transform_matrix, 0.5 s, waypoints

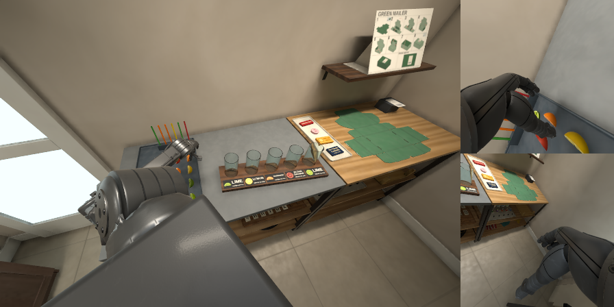R 387 -390 1310, 0 0 -100, 100 0 0, 81, tips 13 -10 103, 18 89 104, 3 90 105, -11 90 102, -24 88 86. L 306 608 977, -3 26 -97, -80 -59 -13, 68, tips 12 1 105, 20 -79 106, 5 -80 105, -8 -34 55, -18 -32 50. Base. Head 50 48. Camera 101 60 1585, 43 51 -74, 76 -64 0
right matrix: 0.000 1.000 -0.001 0.387 1.000 0.000 0.002 -0.390 0.002 -0.001 -1.000 1.310; gripper: 0.081; thumb: 0.013 -0.010 0.103; index: 0.018 0.089 0.104; middle: 0.003 0.090 0.105; ring: -0.011 0.090 0.102; little: -0.024 0.088 0.086
left matrix: 0.601 -0.798 -0.033 0.306 -0.767 -0.588 0.256 0.608 -0.224 -0.129 -0.966 0.977; gripper: 0.068; thumb: 0.012 0.001 0.105; index: 0.020 -0.079 0.106; middle: 0.005 -0.080 0.105; ring: -0.008 -0.034 0.055; little: -0.018 -0.032 0.050
base: 0.000 0.000 0.000
head: 0.870 0.839

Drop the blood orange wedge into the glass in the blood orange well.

right matrix: 0.000 1.000 -0.001 0.387 1.000 0.000 0.002 -0.389 0.002 -0.001 -1.000 1.310
left matrix: 0.944 -0.330 0.006 0.232 -0.330 -0.944 0.015 0.719 0.001 -0.016 -1.000 0.915; thumb: 0.012 0.002 0.105; ring: -0.009 -0.034 0.056; little: -0.018 -0.033 0.050
